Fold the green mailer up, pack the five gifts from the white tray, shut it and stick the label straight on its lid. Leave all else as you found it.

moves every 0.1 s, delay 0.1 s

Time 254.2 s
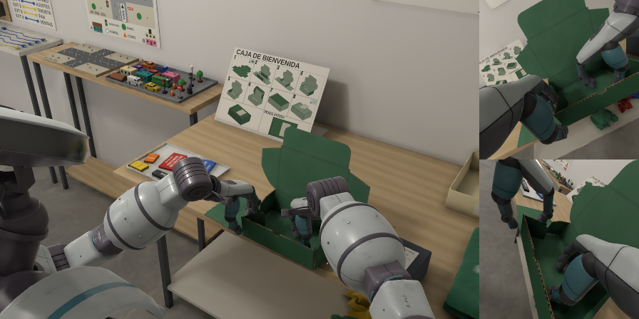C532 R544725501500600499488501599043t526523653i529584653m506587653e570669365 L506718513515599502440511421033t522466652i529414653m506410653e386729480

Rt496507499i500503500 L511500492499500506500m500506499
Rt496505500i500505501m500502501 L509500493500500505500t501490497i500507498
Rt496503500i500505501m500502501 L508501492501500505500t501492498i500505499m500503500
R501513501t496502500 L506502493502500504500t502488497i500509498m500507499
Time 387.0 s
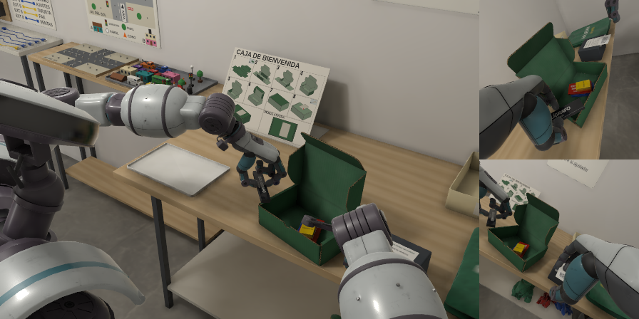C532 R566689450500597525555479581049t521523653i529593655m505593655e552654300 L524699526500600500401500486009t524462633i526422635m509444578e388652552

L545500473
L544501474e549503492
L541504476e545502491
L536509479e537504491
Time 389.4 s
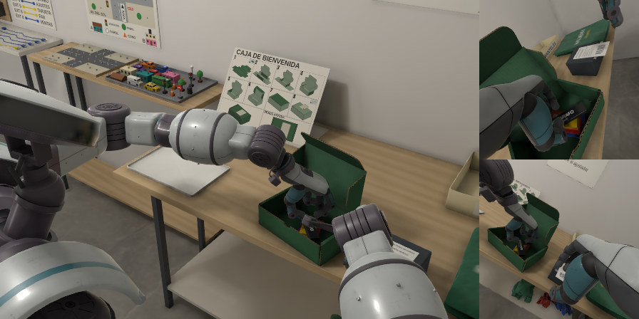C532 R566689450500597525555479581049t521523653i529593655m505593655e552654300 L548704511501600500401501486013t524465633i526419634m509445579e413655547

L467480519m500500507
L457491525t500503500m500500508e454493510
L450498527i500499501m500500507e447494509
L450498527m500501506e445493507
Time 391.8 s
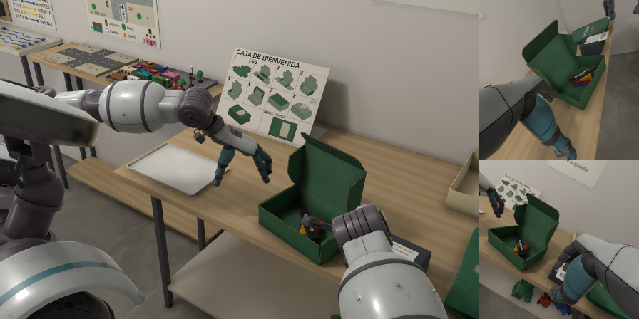C532 R566689450500597525555479581049t521523653i529593655m505593655e552654300 L504697537500600500401500486119t522514652i530372654m505370655e365650552

R491487516498503500500t500499500i500501500m500501500 L500498509498513501500t500498501i500502501m500502500
R482475531495505501500 L500497519496525501500t500495502i500504501m500505500e505496501
R476468541494506500500t500498500m500502500 L501496526495531501500i500504500
R477469542494507500500t500499500e519490564 L501498526495531501500t500494501i500505500m500505500
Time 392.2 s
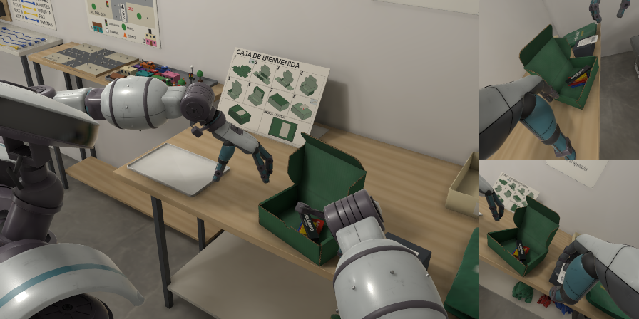C532 R561681460500598520559484579051t521522653i529594655m505594655e558654315 L504696542498600497401499515114t522510653i530376655m505374655e367649552

R477469540494507500500t500498500i500502500m500502500 L502497523495530502500t500495500m500507499
R477468538494507500500t500499500i500501500m500501500 L504496522495529502500t500494500i500505500m500509500
R477468538494507500500t500498500i500502500m500502500 L508496523495526502500t500492500i500507500m500510500
R477469540494507500500t500499500m500501500e504477567 L513498525496523502500t500491500i500509500m500506501
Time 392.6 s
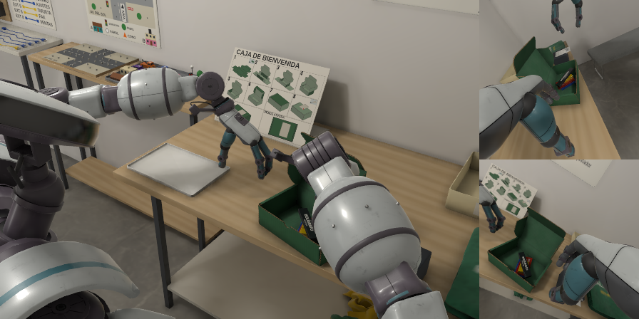C532 R552668476501599512567491573054t521521653i529595655m505596655e564648343 L505694552494599491416499554099t522502653i530383655m506383654e380652552

R477469540494506500500t500498500i500502500m500502500e500473565 L522500526497517501500t500489500i500510500m500506500
R478469539494506500500t500499500m500501500e496473563 L530501527499511501500t500490500i500510500m500506500
R483472539495506500500t500498500i500502500m500501500e492476560 L537503528500506502500t500489500i500510500m500508500
R490476539496505500500e489478555 L543503529t500496500i500504500m500510500
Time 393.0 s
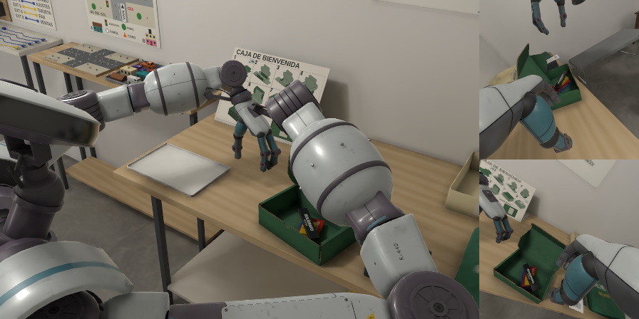C532 R543656493500600503574498567057t521519653i529597655m505597655e563637370 L517695563491599489427501568076t522490653i530395655m506391655e403652550

R502484537497504500500e490485542 L544504529t500495500i500504500m500511500
R511490536e490490535 L542505527i500505500m500505500
R520494537500501500500e491493528 L530502519t500497500m500505500
R528497539e491495526 Lt500497500i500505500m500504500
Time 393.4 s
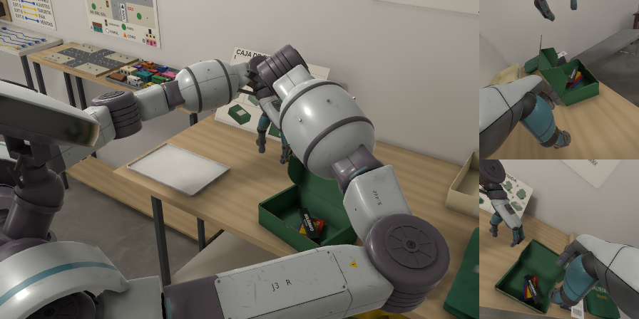C532 R546651506499600500576501565059t521518653i529598655m505597655e559631386 L532696572490599488427501569065t522485653i530400655m506400655e429649541

R532499540e490496527 L502499502t500496500
R532499542501500499500e489497527 Lt500496500
R533500542e487497530 Lt500498500i500503500
R535505540e486500530 Lt500501500i500500499
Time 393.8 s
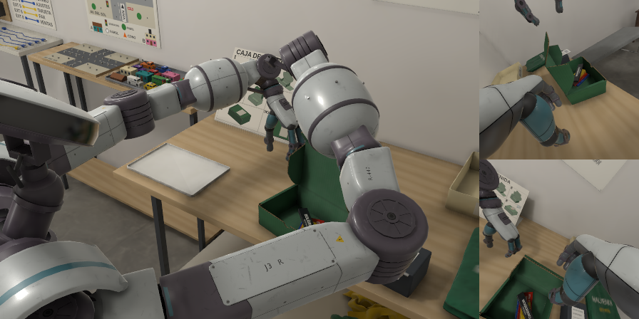C532 R561650525499600499577502564059t521518653i529598655m505597655e554629399 L533696573490599490427500568057t522481653i530404655m506404655e430648541

R530516532e490505521 Lt500499500
R521532522e495514511 Li500499500
R512531511e499518504
R506514504e501509499
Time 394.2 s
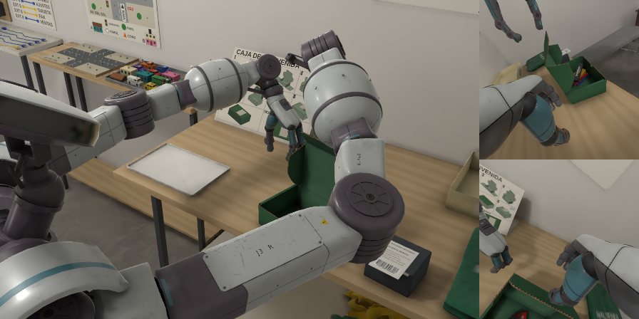C532 R570659535499600499577502564059t521518653i529598655m505597655e551633406 L534696573490599490427500568057t522481653i530404654m506404655e430648541

hold
L499500500
R499501499
R493504494
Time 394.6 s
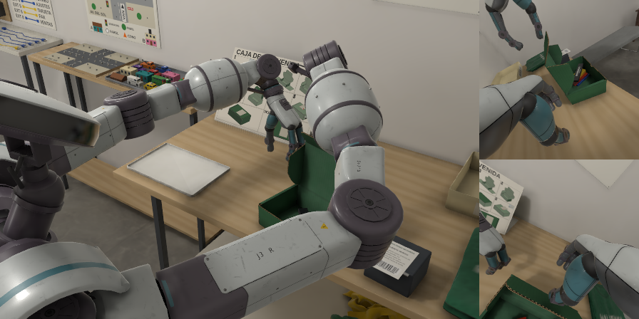C532 R571660535500600500577500564059t521518653i529598655m505597655e552634405 L534696573490599490427500568056t522481653i530404655m506404655e430648541

R485508486
R480509480501500499500
R478508478
R477508479501500499500e508506483
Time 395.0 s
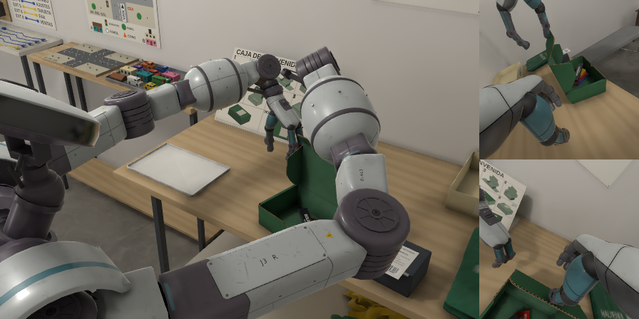C532 R564663529501600501577498564058t521519653i529598655m505597655e555637398 L534696573490599490427500568056t522481653i530404655m506404655e430648541

R477510481500500499500e507505483 L500500500
R478513481500500499500t501499500e507505483 L510505491
R479515481501500499500e506509485 L524511477
R480517482t501498500e505510487 L534515467
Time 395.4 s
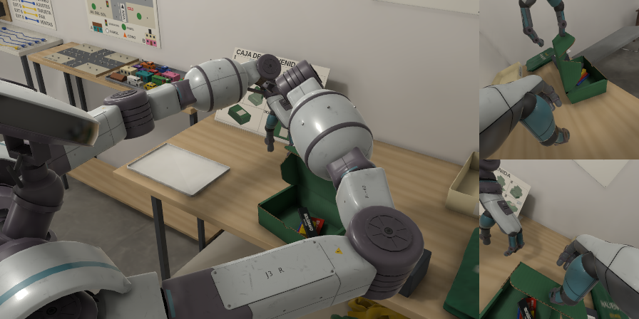C532 R554667521503600503577496564058t521520653i529598655m505597655e558640391 L536697571490599489427500568056t522481653i530404655m506404655e432650540

R482518483501500499500 L537514466
R482521483t500497500 L535516466
R482522484500500499500 L534516467e521507486
R483523486501500499500 L532518467e518506487
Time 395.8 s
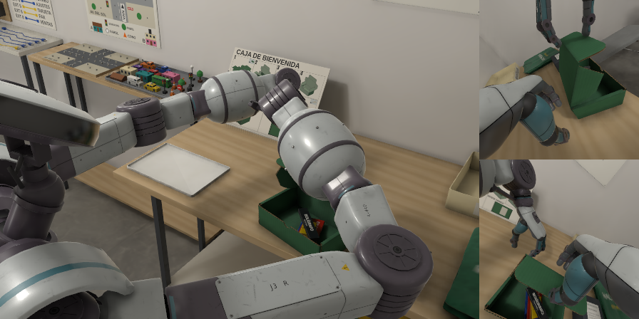C532 R546676513506600505577493564059t522518653i529598655m505597654e559645386 L552705554490599490427499568056t522481653i530404655m506404655e442653534

R485525487501500499500 L530519466
R490521491t500501500 L528523465500500499500
Ri501499499 L527523465
Rm501500500 L519517475
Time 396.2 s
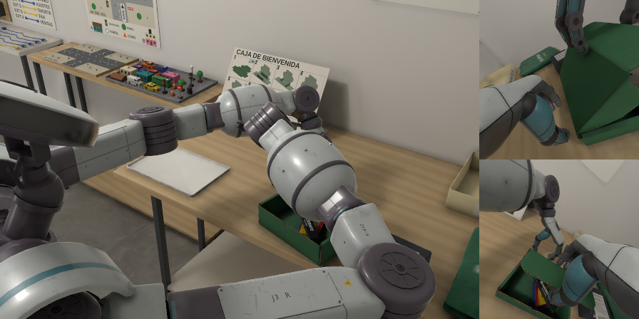C532 R541683510507600506577491564060t522517653i530598655m505598655e560649383 L564714539490599490427500568056t522480653i530404655m506404655e449658528

R500501500 L508507488
Rt499502500
L499500501
Rt499501500i499500500m500501500
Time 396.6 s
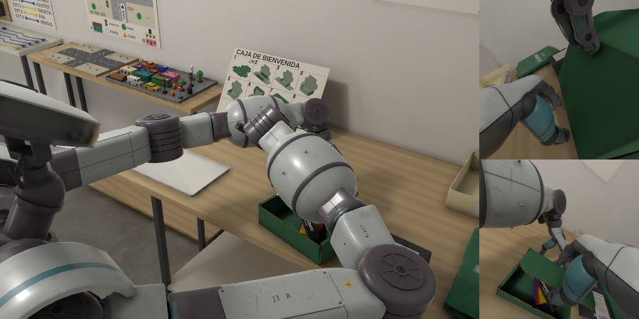C532 R541683510507600506577491564060t521517653i530598654m506598654e560649383 L566715536490599490427500568056t522480653i530404655m506404655e450659527

R498502499500499500500t500496500i500504500m500505500 L498501498
R496502497500498501500t500499500i500501500m500502500 L495502495
R495503496499498501500t500496500i500504501m500505500 L492502494
R494503496499498501500t500499500i500502501m500502500 L491501494500499500500
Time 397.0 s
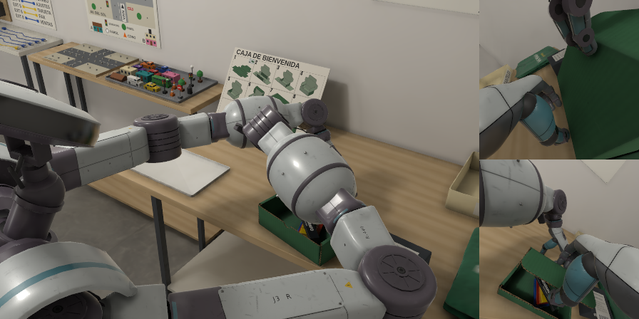C532 R540683509506600506576492565065t521516653i530601654m506602654e560650382 L565716535491599490427500568056t522480653i530404655m506404655e447660529

R494503496499498501500t500496500i500505501m500505500 L494501496e489499507
R495503496499498501500t500498500i500502500m500502500
R497501497496499504500t500495500i500504500m499505500 L500500499
R499500499491499509500t500497500
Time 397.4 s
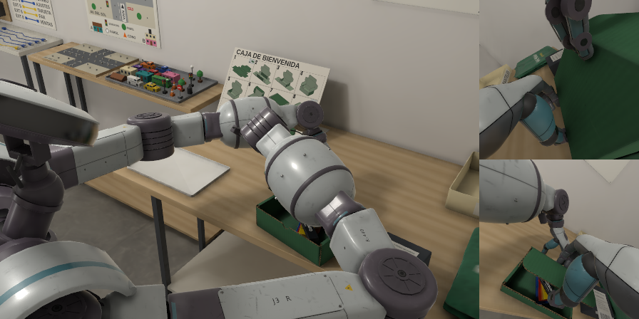C532 R538684507505600504574493567073t521513653i530606655m506606654e560650382 L563716534491599490426500568056t521480653i530404655m506404655e444660531

R501497502488500513500t500495500i500505499m499506500e497491513
R503497503488500514500t500499500i500504499m500503500
R504498503489500512500t501503500i500501500m501500500 L500500500
R505500504491499510500t501508500i500496501m501496500
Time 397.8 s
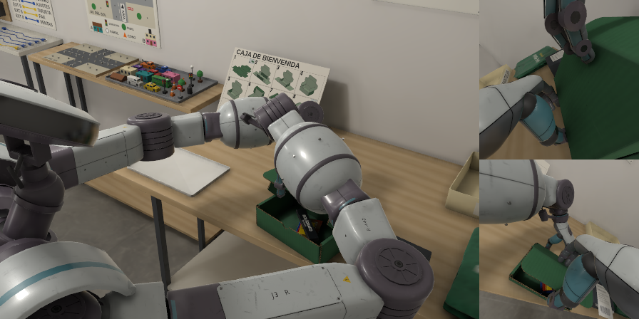C532 R538683507487599489573517566082t521509653i530612654m505612654e559648388 L563716534491599490426500568056t521480653i530404655m506404655e444660531

R504500504493499508500i500495501m500495500
R504501504495500505500i500496500
R504502504497500503500
R504502504498499503500t500504500i500496500m500497500
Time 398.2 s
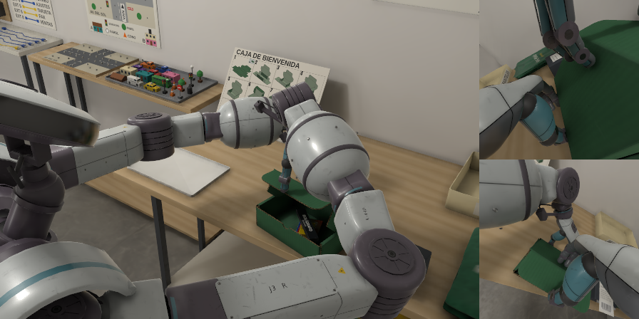C532 R539683509477595480570531565070t522516653i530606655m506607654e557647392 L563716534491599490426500568056t521480653i530404655m506404655e444660531

R505502504498499503500t500506500i500496500m500496500
R505502504t500507500i500495500m500496500
R503503502501500499500t500507499i500494500m500495500
R500503500505500495500t500508499i500494500m500495500
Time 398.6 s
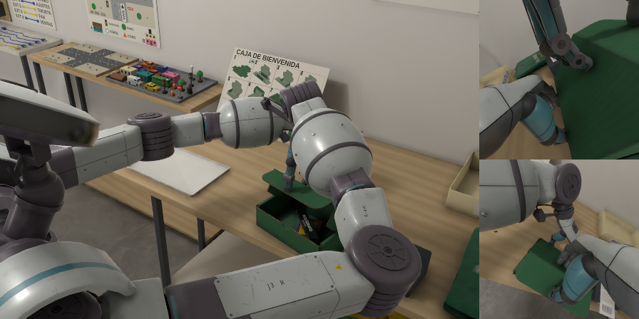C532 R541684510475594478568533565060t522522653i530602655m506603654e557648393 L563716534491599490426500568056t521480653i530404655m506404655e444660531

R499503499506500494500t500509499i500493500m500494500
Rt500509499i500493499m500494500
Rt500505499
Rt500501500i500498500m500496500
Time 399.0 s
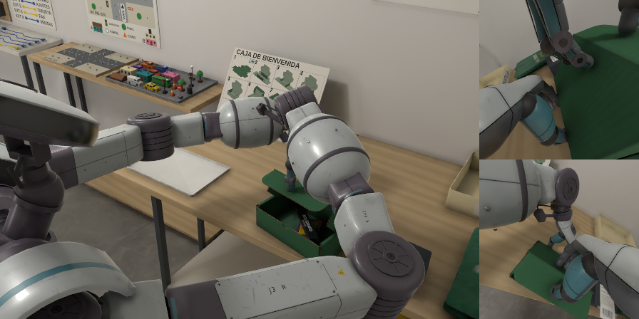C532 R541685510481597484570525567043t522532652i530594654m506597654e558649391 L563716534491599490426500568056t521480653i530404655m506404655e444660531

hold
hold
R499500499
R497503497504499495500e503499492
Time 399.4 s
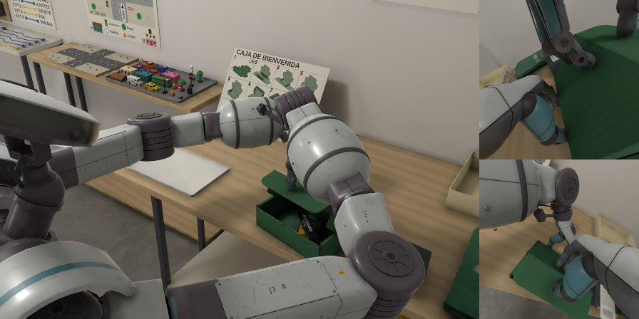C532 R541685510480597484570526567043t522531652i530594655m506595654e558649391 L563716534491599490426500568056t521480653i530404655m506404655e444660531

R494506496509498490500
R494508495512498487500i500497500m500497500
R495509495512499487500t499492501i500498500m500498500
R496511496512500487500t499491501i500499500
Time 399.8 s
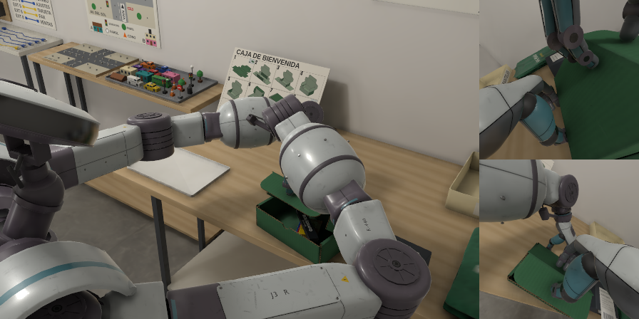C532 R539688509497600497571504570042t522529653i530592655m506592654e559651384 L563716534491599490426500568056t521480653i530404655m506404655e444660531

R497512498512500487500t499491501e504510483
R498514498513500488500e502511486
R498514498512500488500t500501500i500499500m500499500
R499514499511500488500t500506499i500498499
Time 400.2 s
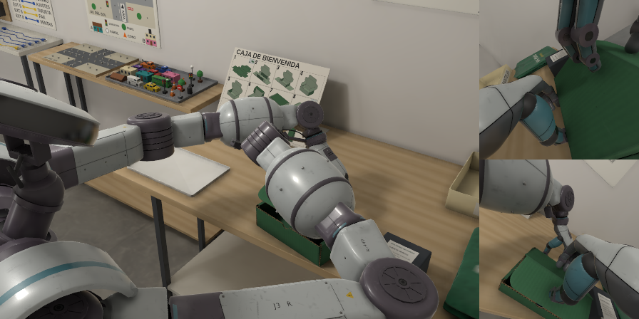C532 R539693509516598514570479569052t521519654i530592655m506592654e560656378 L563716534491599490426500568056t521480653i530404655m506404655e444660531

R501512501510500489500t501512499i500495499m500498500
R502508502507500493500t501516498i500493499m500497500
Rt501515498i500494499m500497499
R502502502501500499500t501507499i500499500m500500499 Li501500500
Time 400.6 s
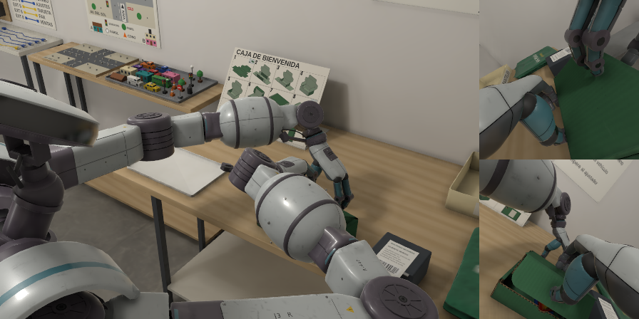C532 R539695509525594522567466566040t521527653i530586654m506589654e560660375 L563716534491599490426500568056t521480653i529404655m506404655e444660531

Rt501496501i500506501m500502501
Rt501495501i500507501m500502501
Rt501495501i500505501
Ri500501500
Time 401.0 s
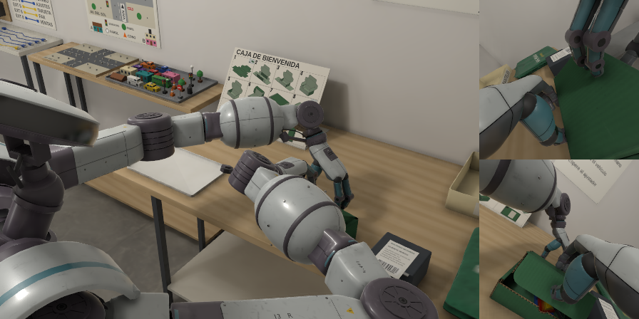C532 R539695509526594523567466566047t521523653i530591654m506591654e560660375 L563716534491599490426500568056t521480653i530404655m506404655e444660531

Rt501501500
Rt501503500i500499500 Lt502500500
Rt501504500
R504500502t501505500
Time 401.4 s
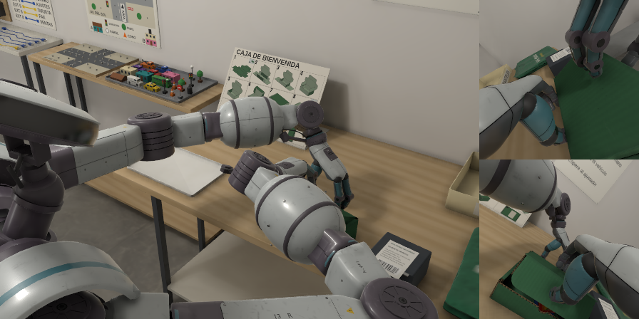C532 R539696509526594523567466566049t521521654i530591654m506591654e560660375 L563716534491599490426500568056t521480653i530404655m506404655e444660531

R506500505 Li501499500
R506500505t501506500
Rt501507499
Rt501508499
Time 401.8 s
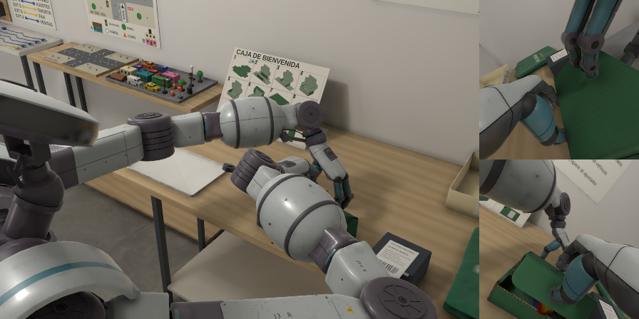C532 R541695510525594523567466566049t521521654i530591655m506591654e560660376 L563716534491599490426500568056t521480653i530404655m506404655e444660531

Rt501509499
Lt502500500
Rt501508499
hold
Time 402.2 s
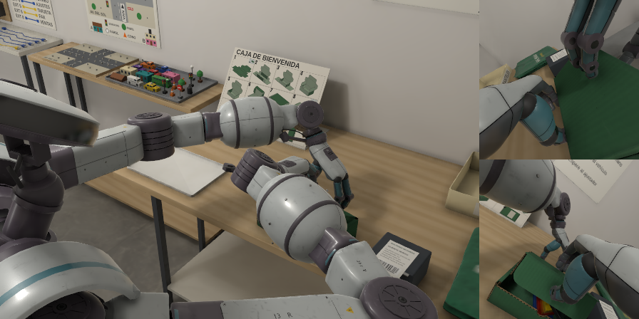C532 R541695510525594523567466566045t521525653i530591655m506591654e560660376 L563716534491599490426500568056t521480653i530404655m506404655e444660531

Li501500500
Lt502501500
Rt502505500
R501503500501500499500 Li500501500
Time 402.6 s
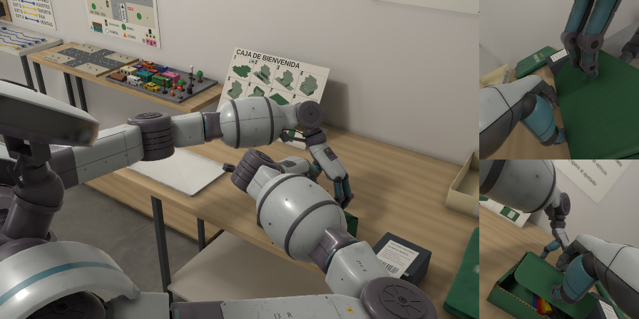C532 R541695510526594523567466566044t521526653i530591655m506591654e560660376 L563716534491599490426500568056t521480653i530404655m506404655e444660531

R500509499
R499515497502499498500t501502500e500507494
R497518497504499496500t500501500e499510494
R497515497505500495500t500501500e499511495
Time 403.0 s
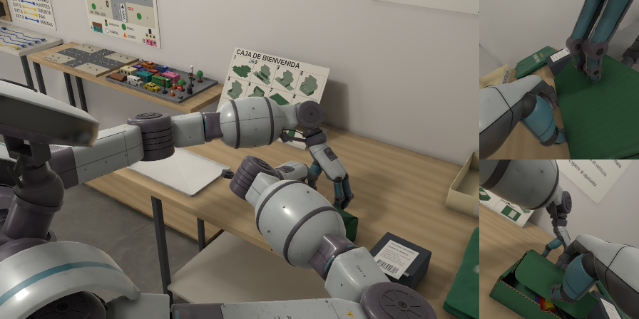C532 R539700509529592526564461566044t521526653i530590655m506591654e560662374 L563716534491599490426500568056t521480653i530404655m506404655e444660531

R499510498
hold
hold
R500505499497500502500t500502500i500499500m500499500 Li500499500
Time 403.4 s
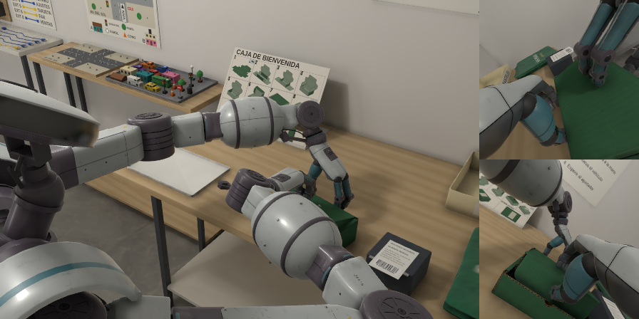C532 R539702508530591528564459565045t521525653i530590655m506591654e560664373 L563716534491599490426500568056t521480653i530404655m506404655e444660531

R498509497494500506500t500503500
R497510496491500509500t500502500
R497510495489500511500 Lt502500500
R497510497489500512500e500493506
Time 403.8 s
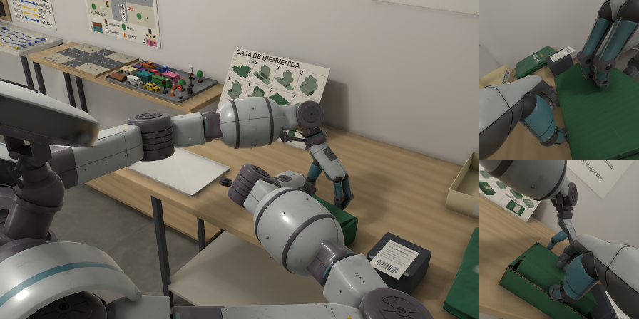C532 R537706506517597515568477569043t522527653i530590655m506591655e560664374 L563716534491599490426500568056t523480653i530404655m506404655e444660531

R499508499489500512500t500499500
R500506500489500512500 Lt500500501
R500506500489500511500 Lt499500500
R500504500493500507500
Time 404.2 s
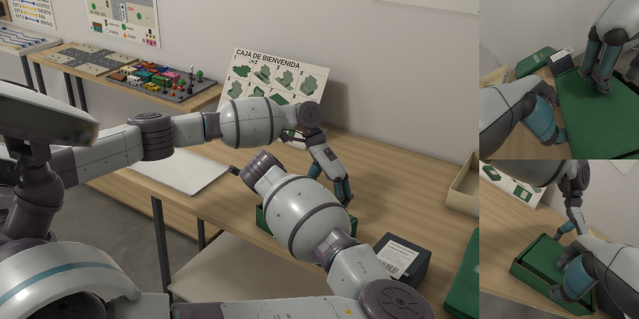C532 R536708506503600503570496571044t522526653i529591655m506590654e559661378 L563716534491599490426500568057t523481654i530404655m506404655e444660531

Ri501499500
hold
hold
R498488498 L501485508
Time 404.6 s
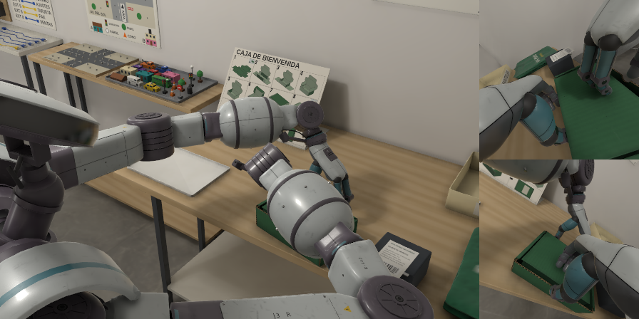C532 R536708505500600501570499571044t522526653i530591655m506590654e559661378 L563716534490599490426500568056t522480653i530404655m506404655e444660531

R497470496499500500500i500497500e503483501 L501468515
R499457491501500499500i500499500m500501500e505476495 L496454518
R502459483503500497500e507480484 L488452516t499498500i500502500m500501500
R510470471507500494500e509489465 L480456515501501499500t500497500
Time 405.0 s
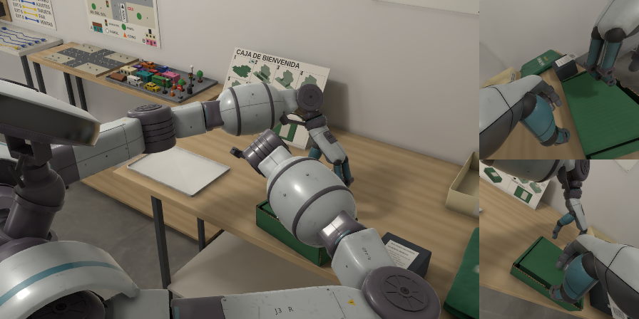C532 R536694502502600503570496571044t522526653i530589655m506590654e561654375 L561700540491599490426500568056t522480653i530404655m506404655e444651533

R519483460510499491500e510497446 L472465513502501498500t500499500i500501500m500502500
R525489454512499489500e508502434 L461477511504501497500t500497500i500503500m500503500
R525491452513499488500e504505429 L452486509505502496500t500495499i500504499m500502499
R524491452513499488500e499506427 L445493508505503495500t500499500i500501500m500501500
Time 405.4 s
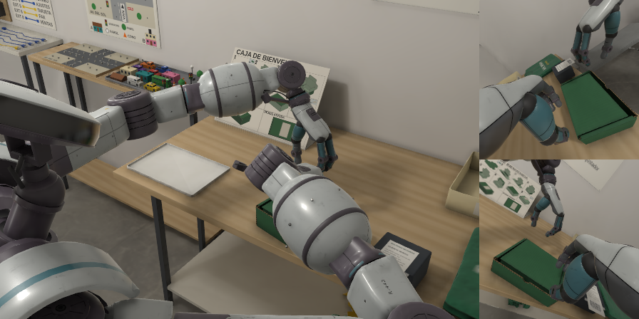C532 R545688484518597519567474569044t522526653i530589655m506591654e564654350 L546689546496600496428499569049t522477653i530407654m506407654e425648543

R524492452513498489500e494505424 L443496508505503494500t500498500i500503500m500504500
R526493452513498489500e489502422 L443496507505503494500t500497500i500503500m500504500
R527493452513499488500e484502423 L447497506504502495500t500496500i500504500m500505500
R526493452513499488500e479500423 L467498504502501497500t500496500i500504500m500504500
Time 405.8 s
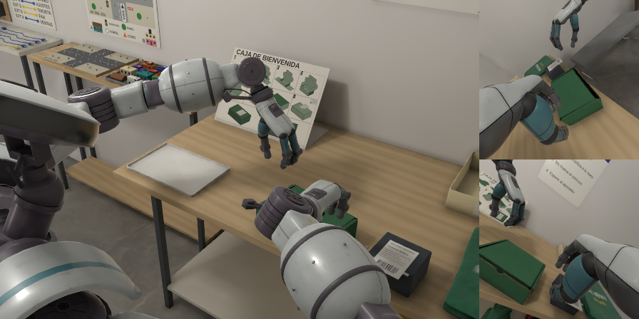C532 R557683462535586538558448563044t522526653i530590655m506591654e559655318 L521687550505600505430500572041t522473653i530411654m506412654e397650551

R526494453513499488500e474500427 L487500502t500497500i500504500m500503500
R527497455513499489500e471497431 L500502499499501501500t500499500i500501500m500501500
R527501461513499490500e472495441 Lt500493499i500504499m500502499
R523511474510499492500 Lt499500500i500500501m500501500
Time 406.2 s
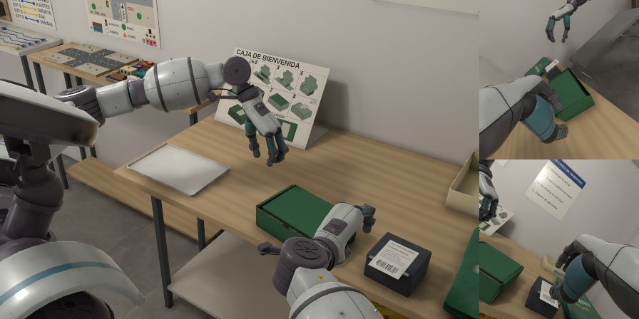C532 R566681447546573551549431554044t522526653i530590655m506591654e547654290 L521687550505600505431500572036t522470653i530414654m506414654e394650552

R521523489506499494500 Lt499500500i500500501
R519536505503499497500 Lt500496500i500503500m500502500
R518542514 Lt500500501i500501500m500500501
R511529512 Lm500499500
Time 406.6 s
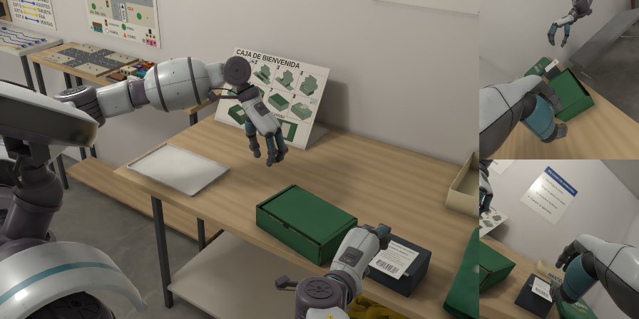C532 R574693446549567556544426550044t522526653i530590655m506591654e545659289 L520687550505600505431500572031t522467653i530416654m506416654e394650552

Li500498500
Lt500501500
R499499499
R501502501t500501500m500498500
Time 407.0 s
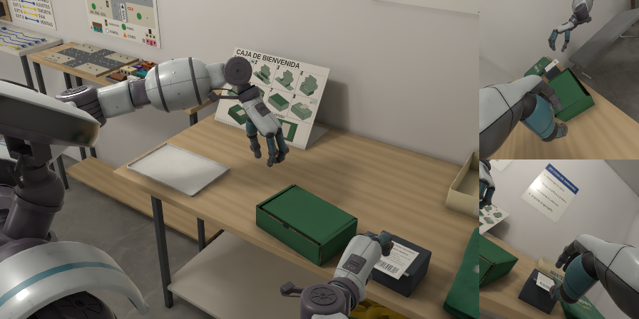C532 R575696447549567556544426550044t522526653i530590655m506591654e545661290 L520687550505600505431500572035t521469653i530414655m506414654e394650552

R507512507 L501501501
R512521512t500502500i500499500e505509513
R515527514t500503500i500498500
R515526515t500501500i500499500
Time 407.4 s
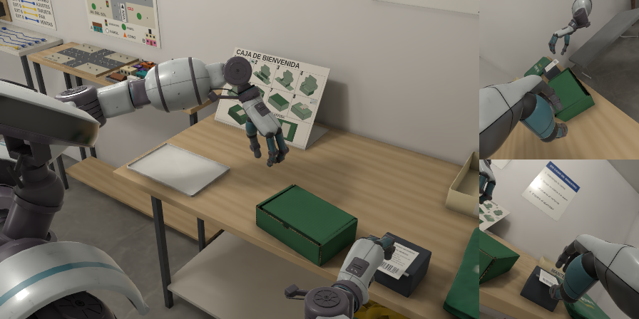C532 R580705452549567556544426550040t522528653i530588655m506589654e547664294 L520687550505600505431500572035t521469653i530414655m506414654e394650552

R514520515
R514512516
R515505516
R513502515t500502500i500498500m500498500e506503515
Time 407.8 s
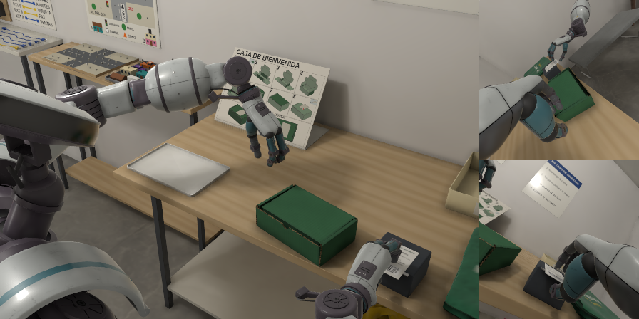C532 R586709458549567556545426550040t522528653i530588655m506589654e549670301 L520687550505600505431500572035t521469653i530414655m506414654e394650552

R507500509t500505500i500495500m500495500
R501501501i500494500m500494500
R498502496t500505500m500495500
R497502496t499506500i500494500m500494500
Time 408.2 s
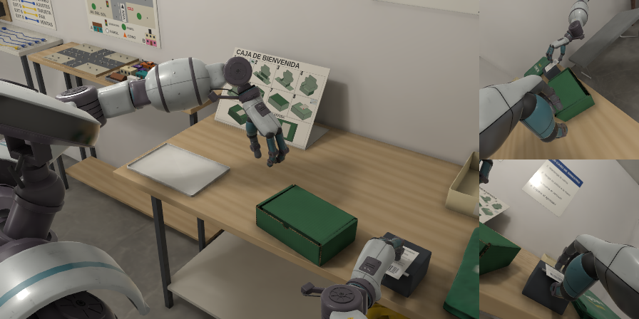C532 R587710459549567556544426550030t522533653i530583655m506583654e550670303 L520687550505600504431500572035t521469653i530414655m506414654e394650552

R497502497t499508500m500495500
R498503497t500504500i500495500m500495500
R498503497t500505500i500495500m500495500
R497503497t500505500i500495500m500495500
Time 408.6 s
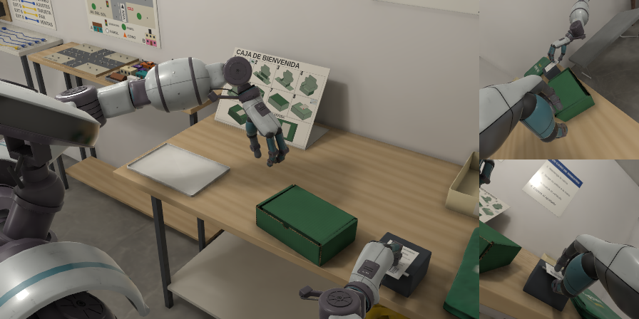C532 R586711458549567556544426550016t521540654i530576655m506576655e549670302 L520687550505600504431500572035t521469653i530414655m506414654e394650552

Ri500495500m500495500
Rt500505500i500495500m500495500
Rt500505500i500494500m500500499
Rt500505500i500499500
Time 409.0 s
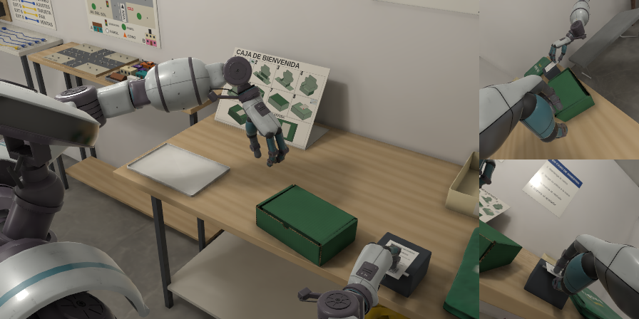C532 R586711458549567556544426550008t521544654i530572655m506574655e549670301 L520687550505600505431500572035t521469653i530414655m506414654e394650552

Rt500503499i499497499m500497499
Rt501506498i499495498m500496500
Rt501507497i499493497m500495499
hold
